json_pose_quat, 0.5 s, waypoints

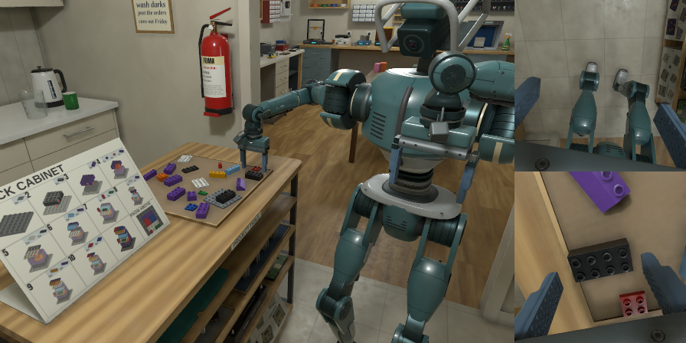R 123 -520 56, 0 0 -100, 23 -97 0, 76. L 393 140 302, 0 0 -100, 0 -100 0, 110. Base. Camera 1041 277 613, -69 -59 -43, -64 77 -1
{"right": {"position": [0.123, -0.520, 0.056], "rotation": [0.000, 0.993, 0.118, 0.001], "gripper": 0.076}, "left": {"position": [0.393, 0.140, 0.302], "rotation": [0.000, 1.000, 0.000, 0.000], "gripper": 0.110}, "base": [0.000, 0.000, 0.000]}

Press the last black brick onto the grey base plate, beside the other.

{"right": {"position": [0.122, -0.521, 0.028], "rotation": [0.000, 0.993, 0.118, 0.000]}}
